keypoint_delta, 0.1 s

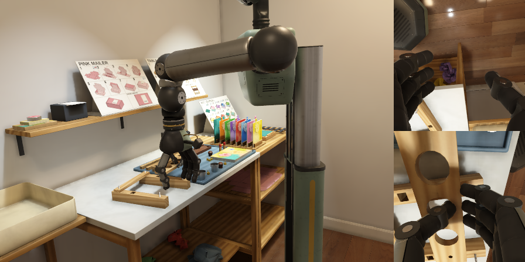R -106 443 1372, 0 100 1, 88 0 -47, 5, tips 0 -13 144, 23 9 146, 0 10 146, -23 10 146. L -72 323 850, 0 100 0, -71 0 -70, 66, tips 0 43 145, 23 -41 147, 0 -41 147, -23 -41 147. Base. Camera 560, -1 21 98, 100 6 0

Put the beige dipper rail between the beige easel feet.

R496495439503499496495499501t500515493i500493497m500493497r500493497 L500500500496501497503500504t500500500i500500500m500500500r500500500
